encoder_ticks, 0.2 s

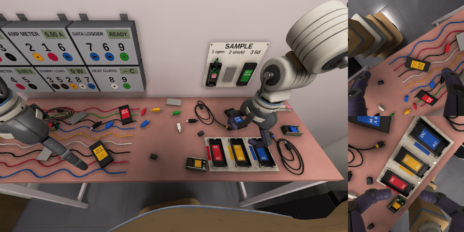R joints 128 41 -121 138 -67 15 -21, 280 -274 138, 0 -1 -100, -93 -38 1, 46, tips 0 -32 130, 0 31 130. L joints 135 35 -111 133 -70 30 56, 287 231 209, 0 0 -100, 64 76 0, 126, tips 0 75 146, 0 -74 147. Torso joints 603. Base. Head -10 51. Camera 91 -14 530, 62 -11 -78, -18 -98 0
3505,2519,668,3613,1285,2222,1812,46,0,-32,130,0,31,130,3587,2451,783,3557,1256,2393,2684,126,0,75,146,0,-74,147,603,0,0,2048,1929,2627

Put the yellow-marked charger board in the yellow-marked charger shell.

3463,2463,692,3619,1303,2191,1620,46,0,-32,130,0,31,130,3587,2451,783,3558,1257,2393,2684,126,0,75,146,0,-74,147,603,0,0,2048,1929,2627
